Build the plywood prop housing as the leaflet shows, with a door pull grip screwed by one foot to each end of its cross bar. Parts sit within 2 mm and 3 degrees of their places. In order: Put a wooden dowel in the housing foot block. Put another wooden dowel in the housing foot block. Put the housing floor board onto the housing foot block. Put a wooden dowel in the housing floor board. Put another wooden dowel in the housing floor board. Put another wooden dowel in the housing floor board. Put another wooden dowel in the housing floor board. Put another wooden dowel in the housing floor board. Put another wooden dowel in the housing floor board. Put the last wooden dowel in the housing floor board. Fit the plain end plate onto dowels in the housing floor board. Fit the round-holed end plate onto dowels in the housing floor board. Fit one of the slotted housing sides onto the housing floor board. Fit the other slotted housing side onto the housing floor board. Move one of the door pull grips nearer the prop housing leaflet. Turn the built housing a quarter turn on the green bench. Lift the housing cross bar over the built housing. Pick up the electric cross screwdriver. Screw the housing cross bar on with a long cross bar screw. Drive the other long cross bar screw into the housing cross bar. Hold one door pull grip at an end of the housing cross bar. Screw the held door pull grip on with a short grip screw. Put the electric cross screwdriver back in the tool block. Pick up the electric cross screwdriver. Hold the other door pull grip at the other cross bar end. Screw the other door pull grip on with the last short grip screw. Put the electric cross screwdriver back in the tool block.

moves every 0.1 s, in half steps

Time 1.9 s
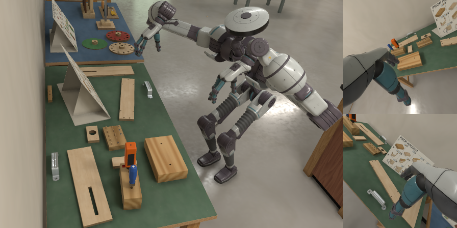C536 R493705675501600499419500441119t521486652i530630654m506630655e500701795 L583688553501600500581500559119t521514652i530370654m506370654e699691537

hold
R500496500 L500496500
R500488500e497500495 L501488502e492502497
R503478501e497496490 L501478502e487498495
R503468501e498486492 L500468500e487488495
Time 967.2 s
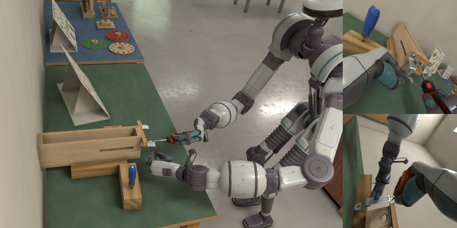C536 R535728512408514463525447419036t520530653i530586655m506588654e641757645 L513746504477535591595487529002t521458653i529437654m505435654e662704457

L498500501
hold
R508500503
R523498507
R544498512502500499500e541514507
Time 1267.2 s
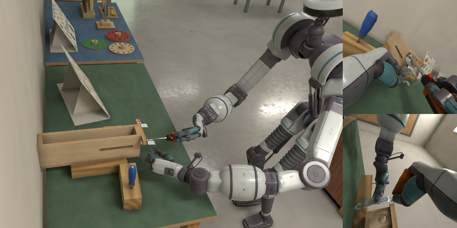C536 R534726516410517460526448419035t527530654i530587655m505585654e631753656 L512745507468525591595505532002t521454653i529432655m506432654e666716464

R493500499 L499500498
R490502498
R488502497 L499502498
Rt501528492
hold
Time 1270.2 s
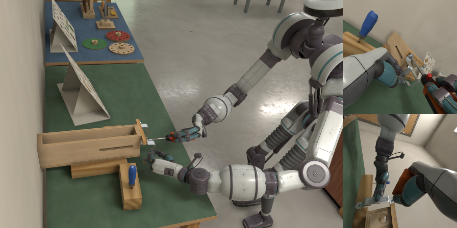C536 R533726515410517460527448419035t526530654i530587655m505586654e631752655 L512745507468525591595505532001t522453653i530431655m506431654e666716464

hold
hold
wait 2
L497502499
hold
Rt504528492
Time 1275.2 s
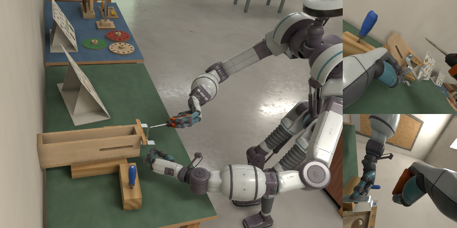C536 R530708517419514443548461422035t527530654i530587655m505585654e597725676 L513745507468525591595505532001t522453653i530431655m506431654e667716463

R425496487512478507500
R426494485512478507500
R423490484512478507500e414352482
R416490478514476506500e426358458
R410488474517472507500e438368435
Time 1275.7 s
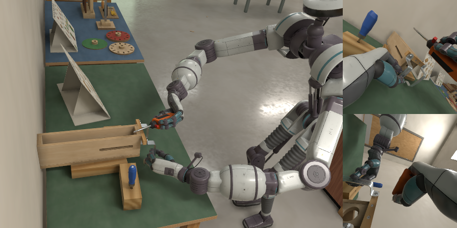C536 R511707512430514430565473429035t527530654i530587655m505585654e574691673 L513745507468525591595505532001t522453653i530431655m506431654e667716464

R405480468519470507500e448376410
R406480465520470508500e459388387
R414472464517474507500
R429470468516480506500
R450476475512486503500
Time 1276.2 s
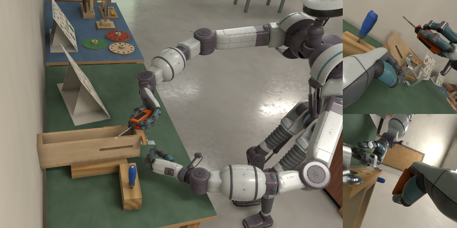C536 R491703504447519418582486444035t527530654i530587655m505585654e566666645 L513745507468525591595505532001t522453653i530431655m506431654e667716463

R469482486508492503500
R483492493505496502500
R491494495
hold
R500498500
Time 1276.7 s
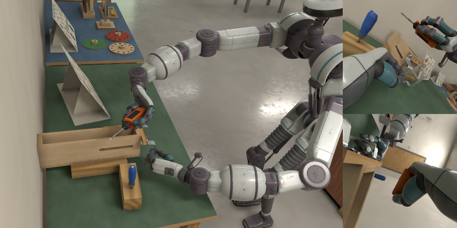C536 R484700500452522415585490449035t527530654i530587655m505585654e567663634 L513745507468525591595505532001t522453653i530431655m506431654e667716463

hold
hold
hold
hold
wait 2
R519502507496506497500
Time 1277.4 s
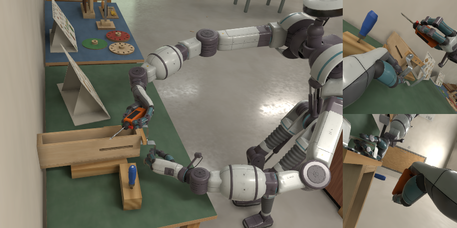C536 R484700500451522415585490449035t527530654i530587655m505585654e567663634 L513745507468525591595505532001t522453653i530431655m506431654e667716463

R540508514493514495500
R561514526489522492500
R576514533486526489500
R591516536484526490500
R603520539484526490500
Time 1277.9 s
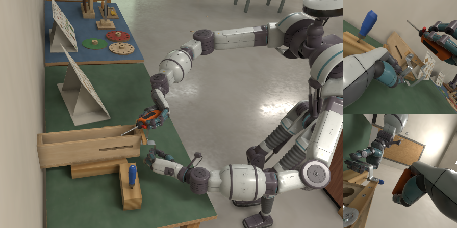C536 R501704508436519426571478433035t527530654i530587655m505585654e568675661 L513745507468525591595505532001t522453653i530431655m506431654e667716463

R604522541484526490500
R596522538485524492500
R590520535488520493500
R585518530488520493500t499528492
R581518530488520493500
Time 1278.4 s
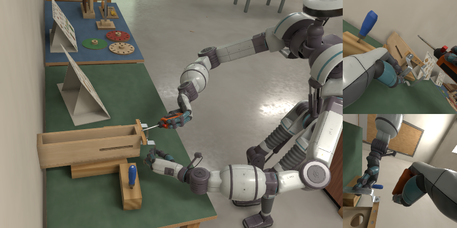C536 R524709518423518439553464423035t526530654i530587655m505585654e584707679 L513745507468525591595505532001t522453653i530431655m506431654e667716463

R583522529488520493500
R581520530486522494500e621636497
R582522527486524494500e627628488
R574520524486526494500e629614478
R565516520488524493500e627600468
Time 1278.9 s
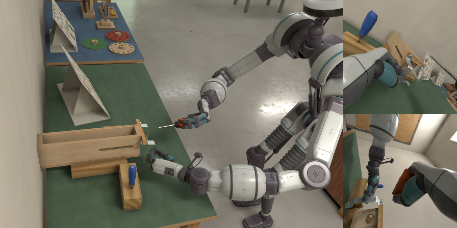C536 R543714526413518454534452419035t526530654i530587655m505585654e613738679 L513745507468525591595505532001t522453653i530431655m506431654e667716463

R549512514490518494500e604576468
R530508508494512496500e570548475
R516504501e541526483
R509500500498504501500e522514490
Lt502477491i500516493
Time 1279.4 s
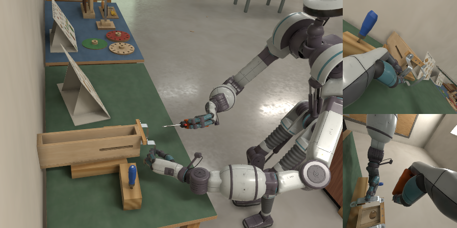C536 R548716528410518460526449418035t526530654i530587655m505585654e629750674 L513745507468525591595505532001t522453653i530431655m506431654e667716464

hold
hold
hold
R497510488
R489522477499500498500
R485530469
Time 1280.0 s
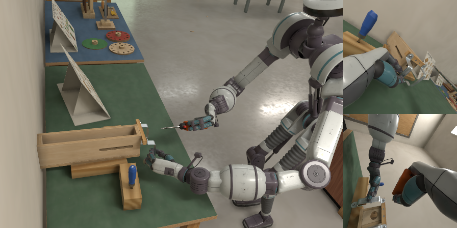C536 R547718526410518460526448419035t526530654i530587655m505585654e630751672 L513745508468525591595505532001t522453653i531431655m506431654e667716464

R484528468
R485526469
R483524475
R482516480
R479508488
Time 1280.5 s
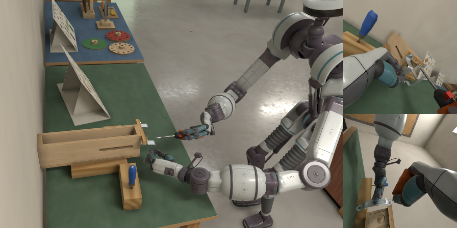C536 R543725519410518460526448419035t526530654i530587655m505585654e632753663 L513745507468525591595505532001t522453653i531431655m506431654e667716463

R480502490
R481502493
R484500494
R487500495
R492498497
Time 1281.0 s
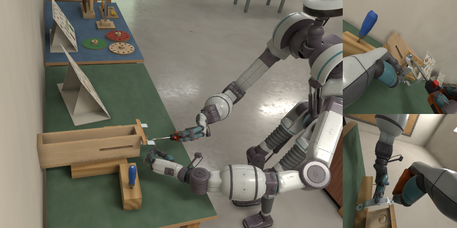C536 R538726517410518460526448419035t526530654i530587655m505585654e629751660 L513745507468525591595505532001t522453653i531431655m506431654e667716463

R496498500
R498498501
hold
hold
Rt501528492m501494498
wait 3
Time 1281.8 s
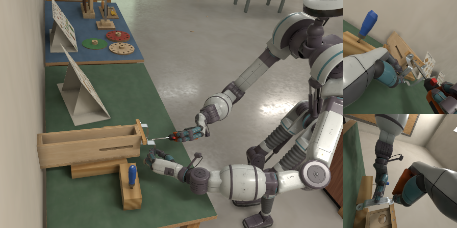C536 R537726516410518460526448419035t526530654i530587655m505586654e628751660 L513745507468525591595505532001t522453653i531431655m506431654e667716463

hold
R498498501
R496498500
R495498498
R495498498
R495498498
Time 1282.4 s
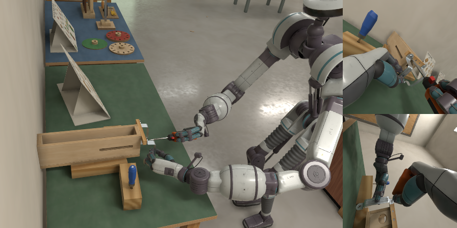C536 R536726516410518460526448419035t526530654i530587655m505586654e628751660 L513745507468525591595505532001t522453653i531431655m506431654e667716463

R495498498
R497498499
R497498499
R497498499
R497498499
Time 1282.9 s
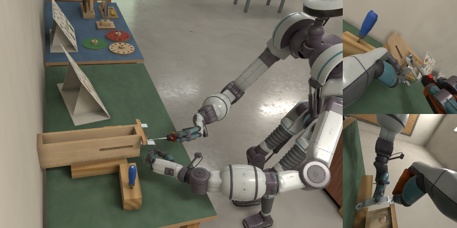C536 R534726516410518460526448419035t526530654i530587655m505586654e627750659 L513745507468525591595505532001t522453653i531431655m506431654e667716463

R497498499
R497498499
hold
R497498499
hold
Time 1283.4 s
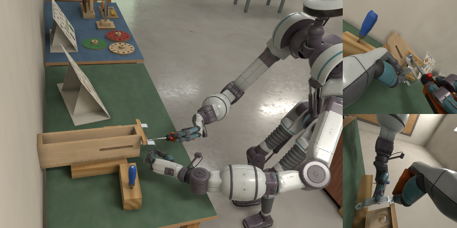C536 R534726515410518460526448419036t526530654i530587655m505586654e627750659 L513745507468525591595505532001t522453653i531431655m506431654e667716463

R498498501
R500498500
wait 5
R498498501 L500500500
Rt502528492
R496500500
